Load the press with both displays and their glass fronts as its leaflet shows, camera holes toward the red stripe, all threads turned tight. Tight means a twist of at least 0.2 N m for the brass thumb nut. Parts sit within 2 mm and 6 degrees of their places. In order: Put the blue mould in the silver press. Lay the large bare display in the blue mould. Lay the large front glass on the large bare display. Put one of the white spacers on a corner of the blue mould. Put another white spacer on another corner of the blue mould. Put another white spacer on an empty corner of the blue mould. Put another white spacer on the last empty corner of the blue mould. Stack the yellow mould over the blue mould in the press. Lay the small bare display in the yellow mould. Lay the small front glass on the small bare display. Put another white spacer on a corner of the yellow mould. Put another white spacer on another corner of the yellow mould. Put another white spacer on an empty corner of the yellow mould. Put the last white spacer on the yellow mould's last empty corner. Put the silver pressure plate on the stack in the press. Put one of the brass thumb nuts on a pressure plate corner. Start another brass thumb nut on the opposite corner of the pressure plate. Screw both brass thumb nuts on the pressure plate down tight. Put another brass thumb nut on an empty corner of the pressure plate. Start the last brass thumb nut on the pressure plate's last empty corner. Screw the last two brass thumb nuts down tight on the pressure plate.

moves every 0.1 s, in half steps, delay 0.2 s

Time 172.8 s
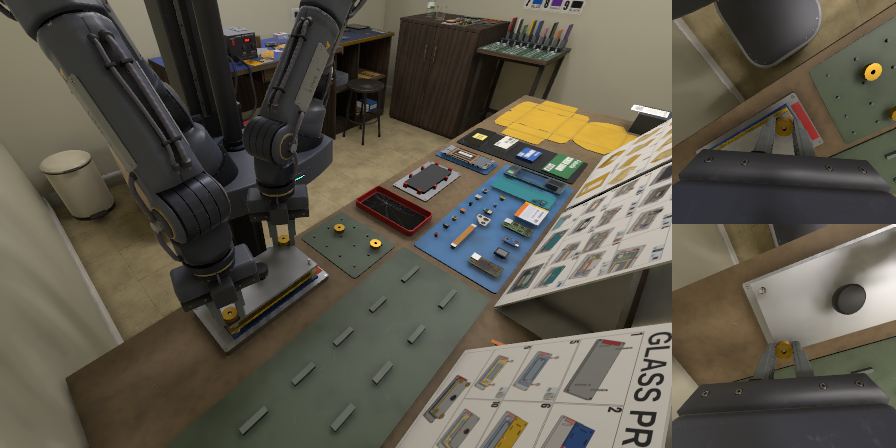C541 R456620328500600500591500541024e421497357 L474620373500600500600500502023e504506419

R501498508502624500500e530496515 L502500504500624500500
R501498508502626500500e530498515 L502500504500624500500
R503498508502624500500 L502500504500624500500
R503498508500624500500 L502500504500624498500
R503498508500622500500 L502500504500622498500
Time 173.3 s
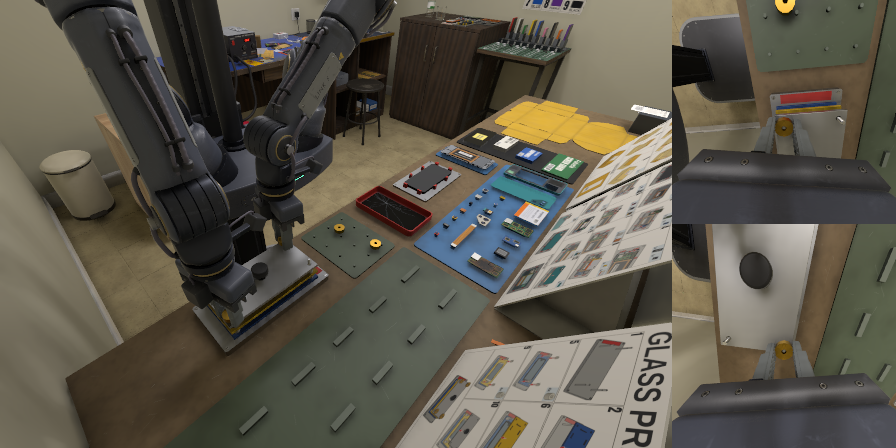C541 R456620328500600500578500438024e429496362 L474620373500600500548500412023e515512418

R503498508500624500500 L502500504500622498500e536536494
R503500506500622498500 L502500502500622500500
R503500506500624498500 L502500502500624500500
R503500506500620500500 L502500502500620500500
R503498506500604500500 L502500502500604498500
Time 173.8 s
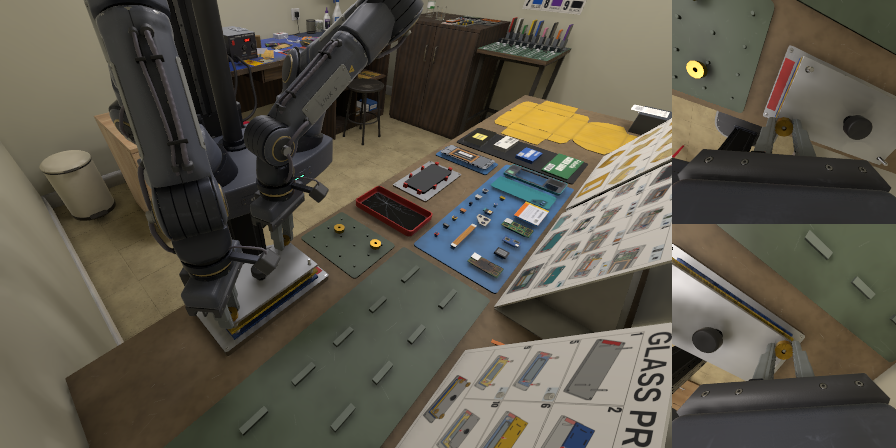C541 R456620328500600500480500402024e440496368 L474621373500600500444500417023e524521417

R502500504500580500510 L502500502500580498510
R502498504500546500509 L502500502500546500509
hold
hold
hold
